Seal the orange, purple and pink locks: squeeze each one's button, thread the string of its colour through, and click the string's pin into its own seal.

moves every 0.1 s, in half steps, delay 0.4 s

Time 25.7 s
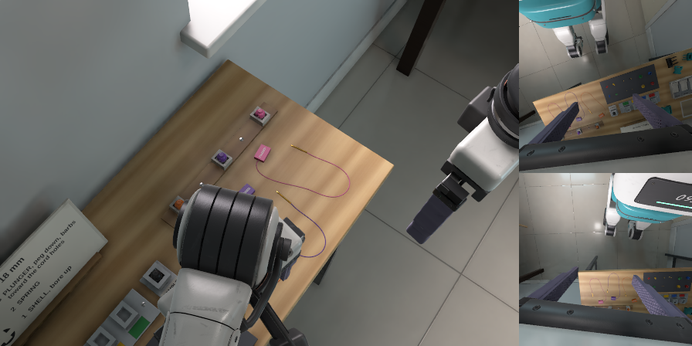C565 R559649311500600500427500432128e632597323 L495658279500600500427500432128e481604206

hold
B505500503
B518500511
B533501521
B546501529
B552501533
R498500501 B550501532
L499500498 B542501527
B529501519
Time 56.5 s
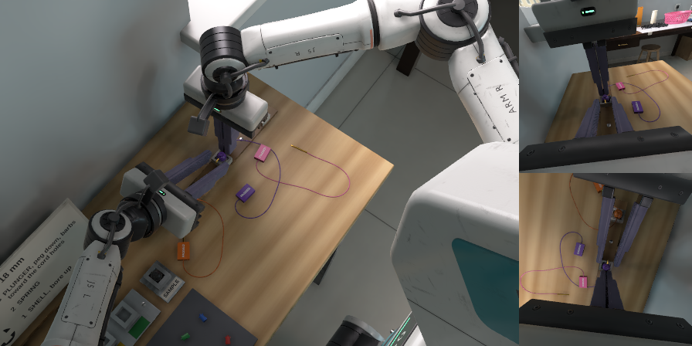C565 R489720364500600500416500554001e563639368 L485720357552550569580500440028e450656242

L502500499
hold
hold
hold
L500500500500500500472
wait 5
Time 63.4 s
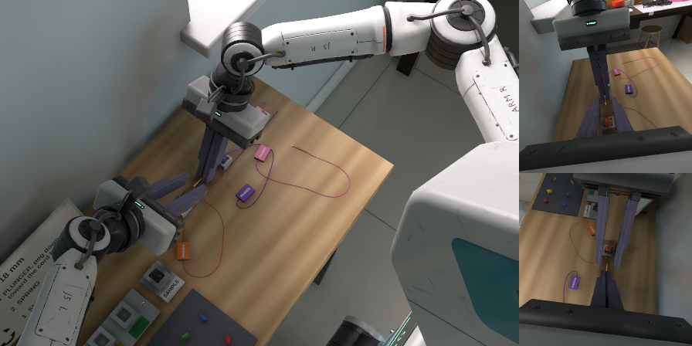C565 R479721349475591466420500560001e571649373 L476715344546564561580500440027e449637234

L563512513499508498500
L560516535499510498500
L547522539500510500500e521518556
L531528530
L516530518500502500500
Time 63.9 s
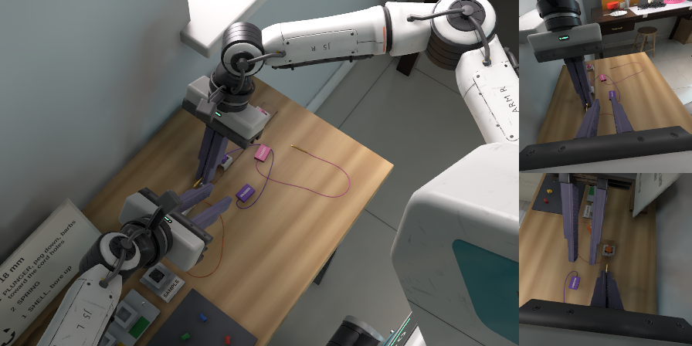C565 R479721349475591466420500560001e571649373 L490714338547564560579500438027e450634234

L507526508
L501520502
L500516500
L500510500
hold
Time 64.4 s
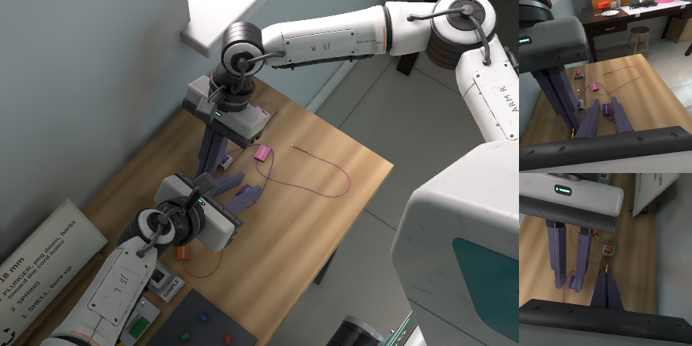C565 R479721349475591466420500560001e571649373 L499721346551565557575500434027e453639244

hold
L500502500500500500472
hold
hold
hold
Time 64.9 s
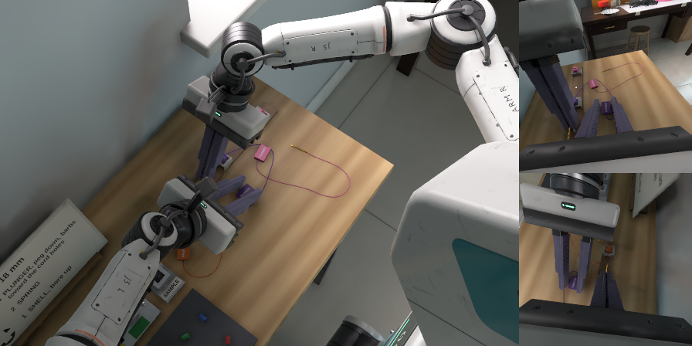C565 R479721349475591466420500560001e571649373 L500723346551564557575500434027e453641244

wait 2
L498498501
L498490501
L497480499500496500500
L491476490500476500500
R500500500502498499500 L479478480500456500500
R504498499504486499500 L472484471500444500500
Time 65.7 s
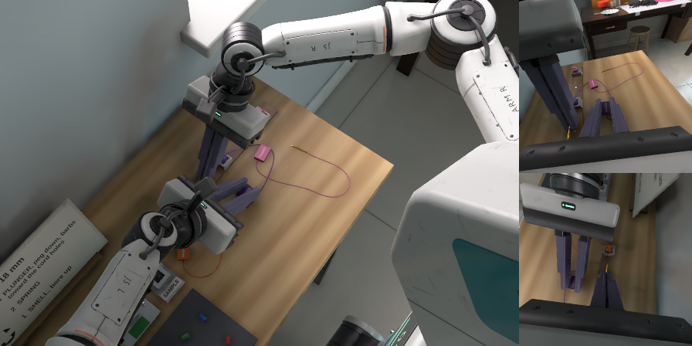C565 R479721350475591466420500560001e571649373 L499723346551564557575500434019e453640244

R508498498506472498500 L467490469500440500500
R513500494509458497500 L462492475500440500500
R515500495513448496500 L460494482498444501500e537454517
R515498495515442495500e463486483 L463498489499456503500e532470521
R515496495515444495500 L472500497501468502500
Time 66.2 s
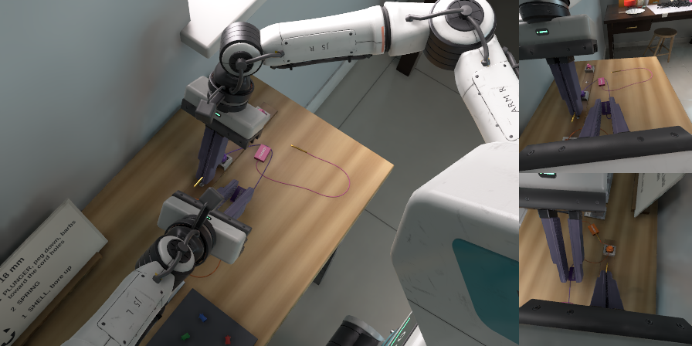C565 R480721349479592466414499551001e569649372 L494718340524564573595500469019e456625239

R514498498511454496500 L485500501500484500500
R510500499508466498500 L496500501500496500500
R504500499504482499500
R500500500502494499500
hold
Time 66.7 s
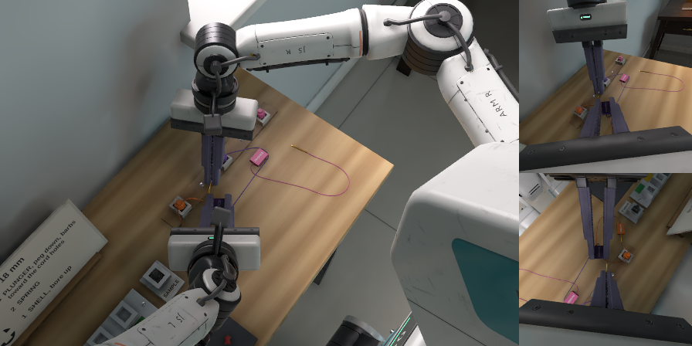C565 R484720348499596472400500503001e560647368 L485717337496564576600500505019e463617243

R500500500
hold
hold
L499500504
L499500509
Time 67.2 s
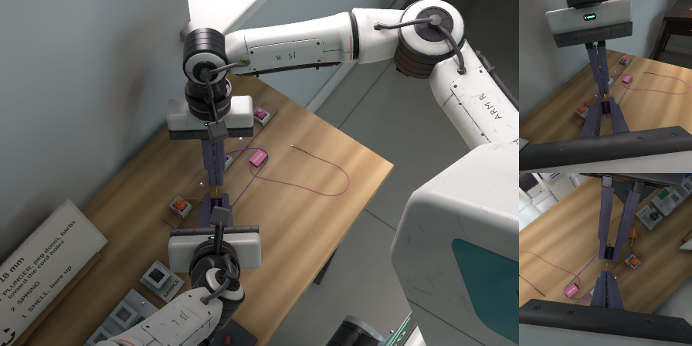C565 R485720348502597474400500494001e558647367 L485717338496564577600500505019e463617243

L500500513
L499500515500498500500
L499500517
L499500521
L498498526
L498498526
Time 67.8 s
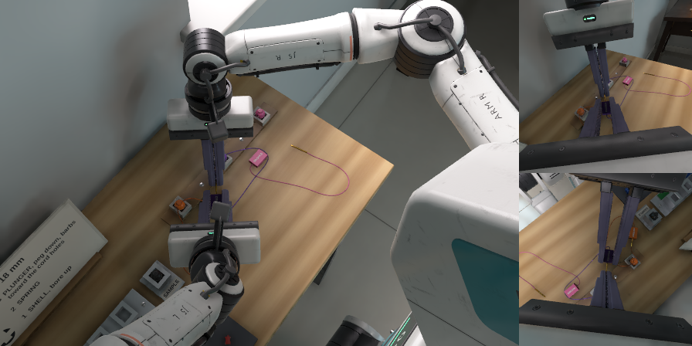C565 R485721348502597474400500495001e558647367 L485717340496565576600500506019e464617245

L497496524
L498498520
L497496518
L497496516
hold
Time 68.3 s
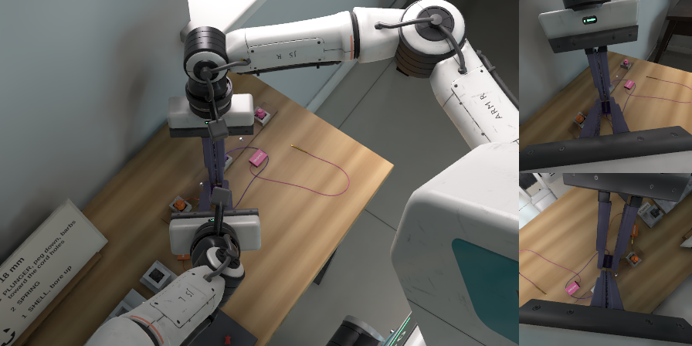C565 R485721350502597476400500495001e558646367 L485717344496566575600500506019e467617248

hold
L497496509
L499496503
L499498496
L499498492
L499498492
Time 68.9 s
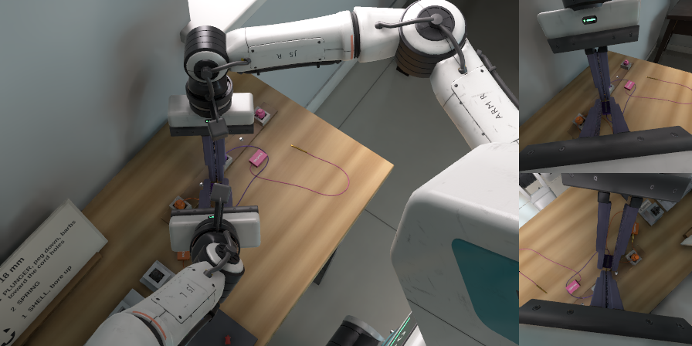C565 R485721350501597476400500495001e559646367 L485717344496566575600500506019e467617248

L501500491
hold
L501500496
hold
hold
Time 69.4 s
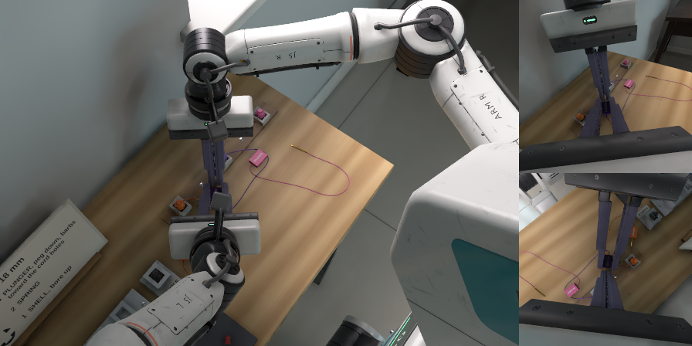C565 R485720348502596474400500495001e558647367 L485717342495564577600500506019e465618246

R501500504503500501514
hold
R499500504500500500500
R498500501
R499498498
R500486500
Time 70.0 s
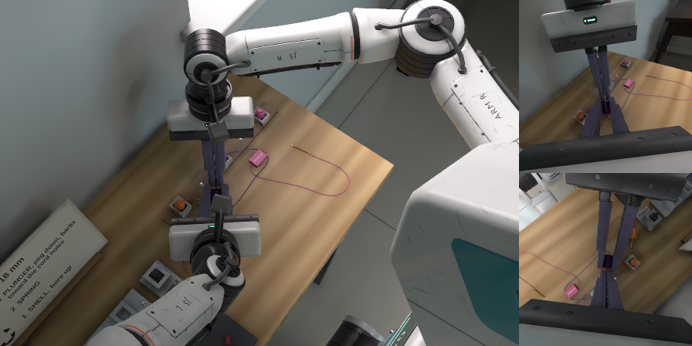C565 R485720348501597474400500494014e559646367 L485717342495564577600500506019e464618246

R501474504502504499500 L501500502
R511472509503520497500 L507504502
R525480513503536495500 L514510504
R535492516503550495500 L516514505
R539500517504558492500e554480518 L516516505500502500500
